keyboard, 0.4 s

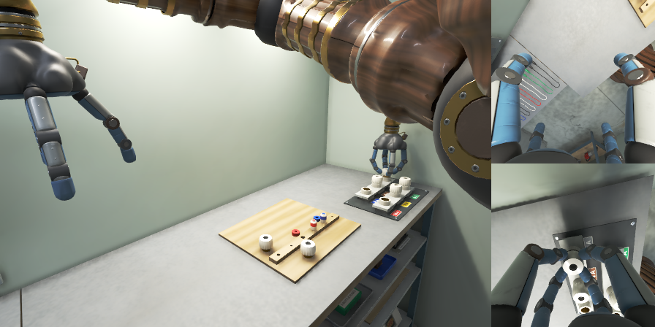R 639 423 1135, 0 100 0, -27 0 -96, 37, tips 0 -28 178, 28 0 178, 0 28 178, -28 0 178. L -302 110 377, 0 100 0, 76 0 65, 195, tips 0 110 179, 110 0 179, 0 -110 179, -110 0 179. Base. Camera 501, -2 30 95, 100 5 0

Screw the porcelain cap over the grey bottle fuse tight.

R> e39 x15 middle -1 1 0 ring -1 -1 1
